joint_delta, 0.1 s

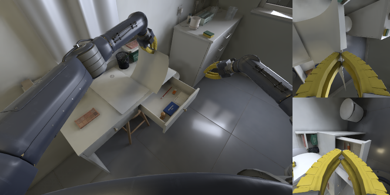R joints 39 56 -40 76 105 -59 -111, 707 -473 262, 57 42 -71, -57 -42 -71, 0. L joints 80 -7 -72 32 95 -72 97, 842 -124 367, 34 -39 -86, 56 -65 52, 0. Camera 94 -8 844, 61 -6 -79, -10 -99 0

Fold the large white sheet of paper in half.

R501499500499499500500500 L490519470535502536510501
